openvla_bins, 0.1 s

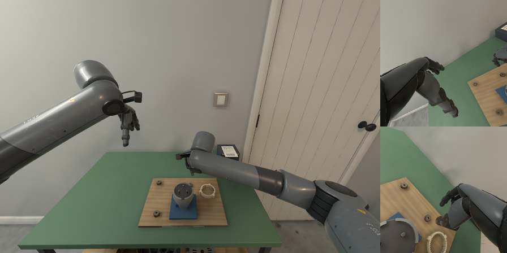R 4 197 636, 0 92 40, -26 -39 89, 16, tips 17 24 124, 26 70 125, 6 44 75, -13 40 67. L -215 28 494, 0 92 40, 12 40 -91, 96, tips 17 13 122, 29 -106 123, 6 -107 125, -18 -107 121. Base. Camera 563, 0 -92 -40

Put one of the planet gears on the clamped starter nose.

128 137 133 127 140 133 51 128 128 128 128 128 128 128 128 128 128 128 128 128 128 128 128 128 128 255 128 128 128 128 128 128 128 128 128 128 128 128 128 128 128
